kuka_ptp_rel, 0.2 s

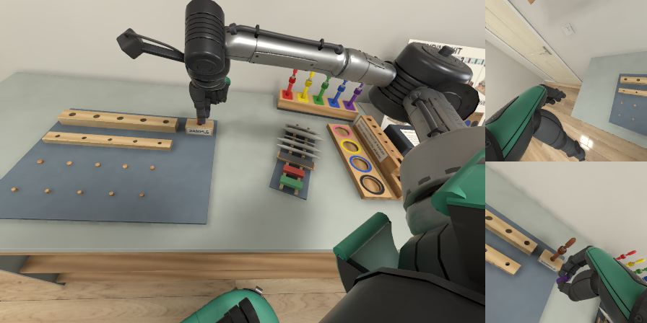R joints 104 56 -85 123 57 -97 94, 517 -191 933, 3 3 -100, 86 -51 1, 5, tips 15 37 124, 24 57 125, 6 57 126, -10 43 56, -22 42 51. L joints 147 49 -79 82 84 -114 45, 485 287 1289, 0 0 -100, -95 -30 0, 96, tips 15 12 123, 21 -106 124, 4 -106 125, -13 -107 122, -28 -104 102. Torso joints 175. Base. Head -32 39. Camera 163 -46 1214, 51 -42 -76, -52 -84 11

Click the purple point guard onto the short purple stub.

R: PTP_REL {A1 -0.10, A2 7.70, A3 1.79, A4 1.23, A5 0.88, A6 0.84, A7 -4.26}
R: GRIP(0.0)
L: PTP_REL {A1 0.01, A2 -0.03, A3 -0.02, A4 -0.07, A5 -0.01, A6 0.01, A7 -0.04}
